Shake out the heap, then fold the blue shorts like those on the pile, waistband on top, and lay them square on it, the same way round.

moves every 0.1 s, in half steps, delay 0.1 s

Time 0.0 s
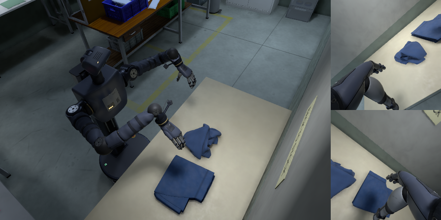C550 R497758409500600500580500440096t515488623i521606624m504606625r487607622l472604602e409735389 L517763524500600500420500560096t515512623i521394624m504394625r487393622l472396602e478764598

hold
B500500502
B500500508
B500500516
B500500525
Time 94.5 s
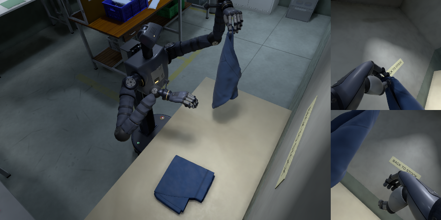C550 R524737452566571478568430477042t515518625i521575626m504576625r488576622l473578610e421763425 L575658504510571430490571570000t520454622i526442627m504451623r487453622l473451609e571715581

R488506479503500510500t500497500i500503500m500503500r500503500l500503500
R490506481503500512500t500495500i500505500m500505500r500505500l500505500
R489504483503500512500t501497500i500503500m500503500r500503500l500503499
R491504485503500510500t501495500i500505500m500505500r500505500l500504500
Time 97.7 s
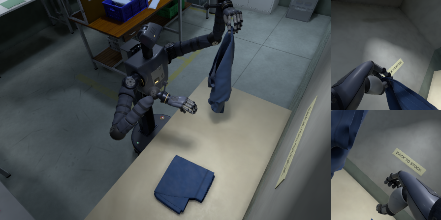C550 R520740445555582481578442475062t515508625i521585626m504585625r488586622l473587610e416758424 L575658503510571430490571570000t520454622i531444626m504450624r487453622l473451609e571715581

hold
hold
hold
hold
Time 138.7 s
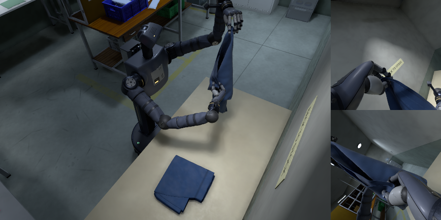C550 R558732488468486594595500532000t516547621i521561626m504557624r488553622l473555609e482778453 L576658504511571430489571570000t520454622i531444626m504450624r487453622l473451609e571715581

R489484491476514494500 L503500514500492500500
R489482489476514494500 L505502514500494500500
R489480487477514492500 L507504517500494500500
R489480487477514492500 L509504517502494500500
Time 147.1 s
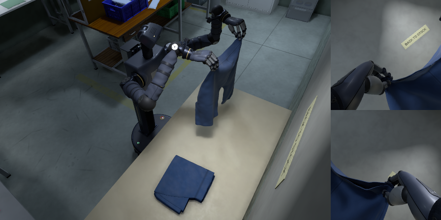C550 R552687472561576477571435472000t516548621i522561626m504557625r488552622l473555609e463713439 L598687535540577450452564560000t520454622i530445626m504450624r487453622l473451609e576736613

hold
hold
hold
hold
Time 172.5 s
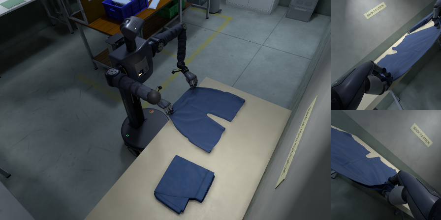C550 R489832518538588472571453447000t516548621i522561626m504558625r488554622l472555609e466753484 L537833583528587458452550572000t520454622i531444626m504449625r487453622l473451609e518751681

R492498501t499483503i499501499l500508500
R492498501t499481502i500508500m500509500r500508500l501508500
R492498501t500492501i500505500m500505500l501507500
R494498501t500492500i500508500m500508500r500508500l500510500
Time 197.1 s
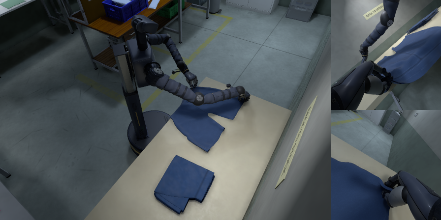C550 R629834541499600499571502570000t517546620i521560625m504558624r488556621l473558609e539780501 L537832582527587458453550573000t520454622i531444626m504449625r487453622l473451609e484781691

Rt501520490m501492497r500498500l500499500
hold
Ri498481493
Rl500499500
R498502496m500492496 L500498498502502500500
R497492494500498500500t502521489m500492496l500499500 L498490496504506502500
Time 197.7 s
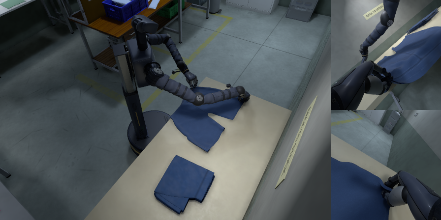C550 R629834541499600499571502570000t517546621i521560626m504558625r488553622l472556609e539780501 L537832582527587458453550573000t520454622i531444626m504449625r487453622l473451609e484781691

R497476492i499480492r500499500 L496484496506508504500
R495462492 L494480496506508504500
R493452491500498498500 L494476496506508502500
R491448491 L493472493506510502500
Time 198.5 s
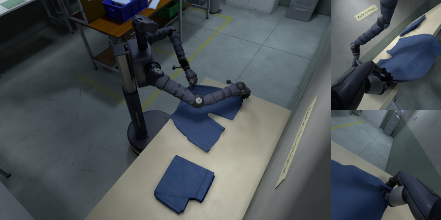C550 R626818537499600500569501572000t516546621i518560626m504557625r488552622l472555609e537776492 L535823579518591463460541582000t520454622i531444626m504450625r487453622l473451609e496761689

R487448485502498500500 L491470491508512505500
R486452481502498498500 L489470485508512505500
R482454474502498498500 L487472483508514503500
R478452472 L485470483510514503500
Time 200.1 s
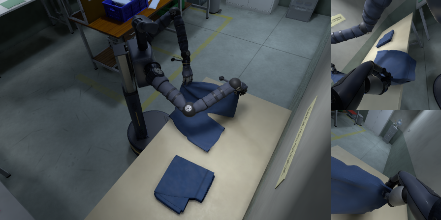C550 R605780510504600505565494576000t516546621i518560626m504557625r488552622l472555609e520763464 L520801563501599483497517599000t520454622i531444626m504450624r487453622l473451609e505702649

R460478449502498500500 L475486468506514500500e492480457
R464480453502498500500 L476488472506514500500e491480459
R467482459500498498500 L478488474506516500500e491482459
R473484466500498498500 L482490476506516499500
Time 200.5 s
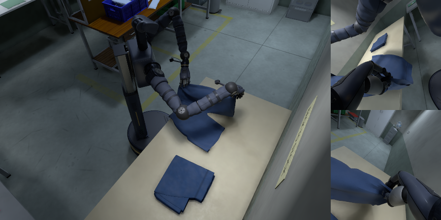C550 R596776498504600506564492576000t516546621i518560626m504557625r488552622l472555609e510758456 L514798556499599488509512599000t520454622i531444626m504450624r487453622l473451609e503697638

R480488474502498500500 L487494483504512500500
R491494487 L495496494502506500500
L500498500500502500500
R500500502
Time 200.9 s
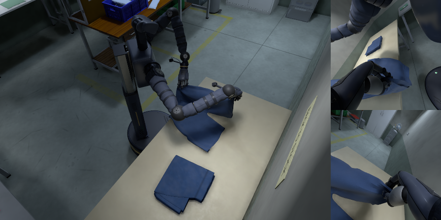C550 R592773492505600507563491577000t516546621i518560626m504557625r488552622l472555609e504754452 L512797552499600492517508598000t520454622i531444626m504450624r487453622l473451609e501695632

hold
hold
hold
hold
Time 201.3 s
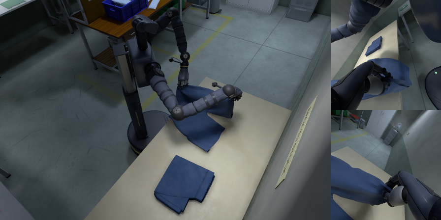C550 R592773493505600507563491577000t516546621i518560626m504557625r488552622l472555609e504754452 L512797552498600491518509598000t520454622i531444626m504450624r487453622l473451609e501695632

R500498500
hold
R498498500
hold
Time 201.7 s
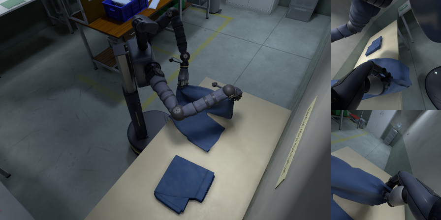C550 R592773492505600507563491577000t516546621i518560626m504557625r488552622l472555609e504754452 L512797552498600491518509598000t520454622i531444626m504450624r487453622l473451609e501695632

hold
hold
hold
hold
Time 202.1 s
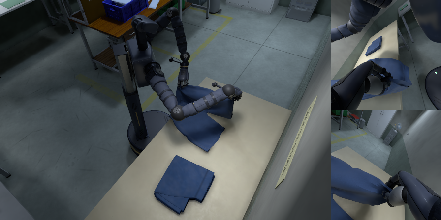C550 R592773492505600507563491577000t516546621i518560626m504557625r488552622l472555609e504754452 L512797552498600491518509598000t520454622i531444626m504450624r487453622l473451609e501695632

hold
hold
hold
hold
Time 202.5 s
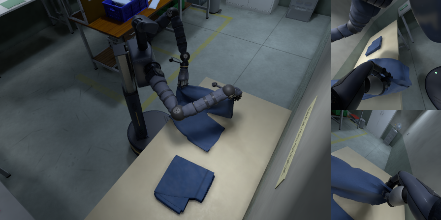C550 R592773492505600507563491577000t516546621i518560626m504557625r488552622l472555609e504754452 L512797552498600491518509598000t520454622i531444626m504450624r487453622l473451609e501695632

hold
hold
hold
hold
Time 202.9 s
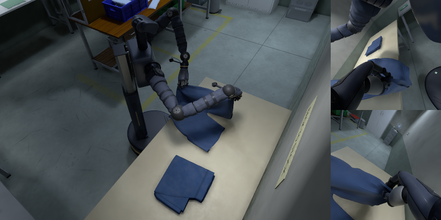C550 R592773492505600507563491577000t516546621i518560626m504557625r488552622l472555609e504754452 L512797552498600491518509598000t520454622i531444626m504450624r487453622l473451609e501695632

hold
hold
hold
R500498502
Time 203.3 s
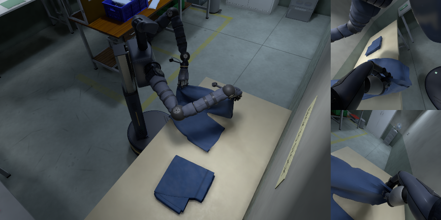C550 R592773492505600507563491577000t516546621i518560626m504557625r488552622l472555609e504754452 L512797552498600491518509598000t520454622i531444626m504450624r487453622l473451609e501695632

R502498504 L500500502 B500500499
B500500498
R502500504500498500500 L500500504 B500500496
R501500506 L500498504500498500500 B500500494
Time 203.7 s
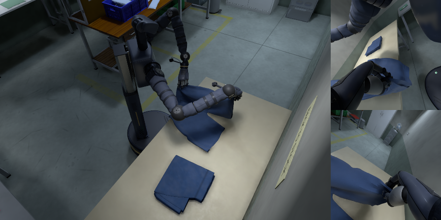C550 R592773493505600507563491577000t516546621i518560626m504557625r488552622l472555609e504755452 L512797552498600491518509598000t520454622i531444626m504450624r487453622l473451609e501695632

R503500508 L500498504 B500500492
R505500510500498500500 L500500506500498500500 B500500491
R507498515 L501500508500498500500 B500500490
R510498521500496500500 L503500510500496500500 B500500488
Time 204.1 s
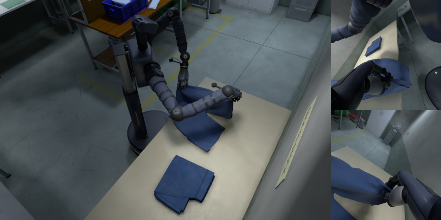C550 R591773491505600507564491577000t516546621i518560626m504557625r488552622l472555609e504756451 L511797552498600491519509598000t520454622i531444626m504450624r487453622l473451609e502695631

R512498523 L503500512500496500500 B500500487
R512500525500496500500 L503500514500496500500 B500500486
R514500529500494500500 L503498514500494500500 B500500484
R517500532498494500500 L503498516500494500500 B500500483
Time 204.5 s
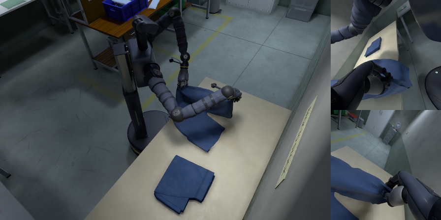C550 R590773490505600507565491576000t516546621i518560626m504557625r488552622l472555609e504758452 L511797551498600491520509598000t520454622i531444626m504450624r487453622l473451609e505695631

R519498534500494498500 L505500516500494500500 B500500482
R519498538500492498500 L504500518500494500500 B500500481
R519498540500492500500 L504500520500492500500 B500500480
R523498542500494500500 L504498520502492500500 B500500480
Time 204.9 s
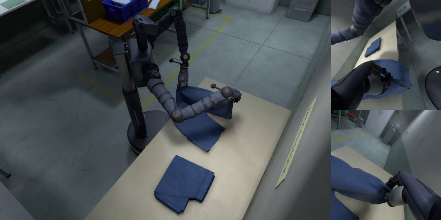C550 R589773488505600507565491576000t516546621i518560626m504557625r488552622l472555609e504761452 L511797550498600491520509598000t520454622i531444626m504450624r487453622l473451609e508694631

R524500544500492500500 L506500523502492500500 B500500479
R524500546500492500500 L508500523500492500500 B500500478
R524498546500492500500 L506500523500492500500 B500500477
R524498548500492498500 L506498525500492500500 B500500477
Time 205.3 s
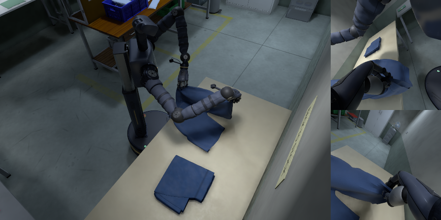C550 R589773488505600507565491575000t516546621i518560626m504557625r488552622l472555609e504763454 L511797550498600492520508598000t520454622i531444626m504450624r487453622l473451609e511694631

R526498550500490498500 L506498525500492500500 B500500476
R526500552500490500500 L506500525500490500500 B500500476
R528498552500490500500 L506500527500490500500 B500500476
R528498552500490500500 L506500529500490500500 B500500476
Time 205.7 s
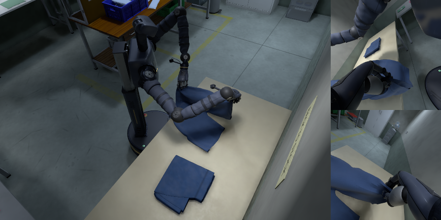C550 R589773487505600507565491575000t516546621i518560626m504557625r488552622l472555609e504764455 L511797550498600492521509597000t520454622i531444626m504450624r487453622l473451609e515693631

R528500552500492500500 L508500527500490500500 B500500476
R528498554500492498500 L506500527500490500500 B500500476
R528498552500490498500 L506498527500490500500 B500500476
R528500552500490500500e536488529 L506498527502492500500 B500500477
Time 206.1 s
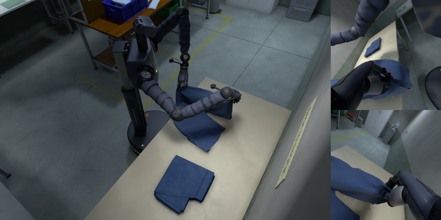C550 R589773488505600507565491575000t516546621i518560626m504557625r488552622l472555609e504763457 L511797550498600491520509598000t520454622i531444626m504450624r487453622l473451609e519694632

R528500552500490500500 L508500525502492500500 B500500477
R528498550498490498500 L508500525500490500500 B500500478
R526498550500492500500 L508498525500490500500 B500500478
R526498550500492500500 L506500527500492500500 B500500479
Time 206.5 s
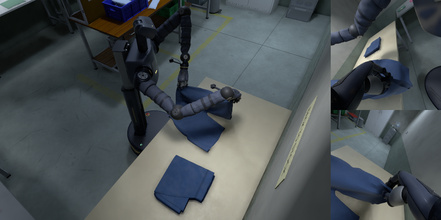C550 R589773488505600506565492576000t516546621i518560626m504557625r488552622l472555609e503761459 L511797550498600492520508598000t520454622i531444626m504450624r487453622l473451609e523694632

R524500548500492500500 L506500525500492500500 B500500480
R524500546500492498500 L504500522500492500500 B500500481
R522498544500492498500 L506498521500492500500 B500500482
R523498542500492500500 L504500520500492500500 B500500483
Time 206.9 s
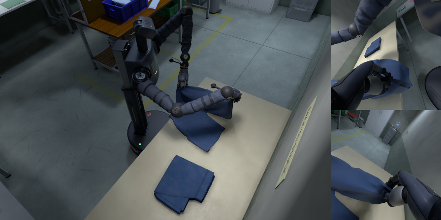C550 R590773489505600507565491576000t516546621i518560626m504557625r488552622l472555609e503760462 L511797551498600491520509598000t520454622i531444626m504450624r487453622l473451609e526694633

R521498540500492500500 L504500520500492500500 B500500484
R519498540500494500500 L504500520500492500500 B500500485
R517500536500494500500 L504498518500494500500 B500500486
R517500534500494498500 L503498516502494500500 B500500488
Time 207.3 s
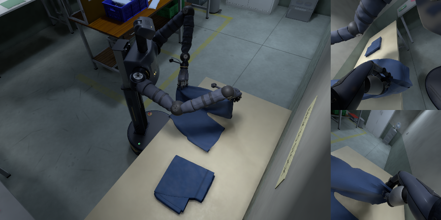C550 R590773490505600507564491576000t516546621i518560626m504557625r488552622l472555609e503758465 L512797551499600491519509598000t520454622i531444626m504450624r487453622l473451609e529695634

R516498529500494498500 L503500514502494500500 B500500490
R514498527500494500500 L503500512500496500500 B500500491
R512500525 L503500512500496500500 B500500492
R510500521500496500500 L503500510500496500500 B500500494
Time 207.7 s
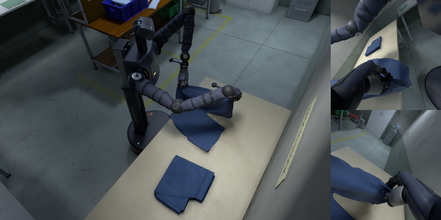C550 R591773492505600507563491577000t516546621i518560626m504557625r488552622l472555609e503757468 L512797552499600492518508598000t520454622i531444626m504450624r487453622l473451609e530694634

R509498517 L501498508 B500500496
R507498515500498500500 L499498508500498500500 B500500497
R505498510 L500500506
R503498508 L502500504500498500500
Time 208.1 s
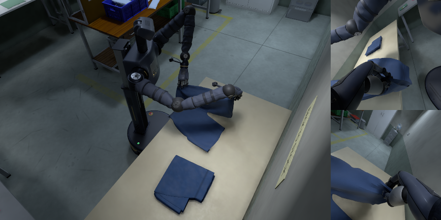C550 R592773493505600507563491578000t516546621i518560626m504557625r488552622l472555609e504756470 L512797553499600492518508598000t520454622i531444626m504450624r487453622l473451609e531695635

R503500506500498500500 L502500504
R502500504
hold
hold
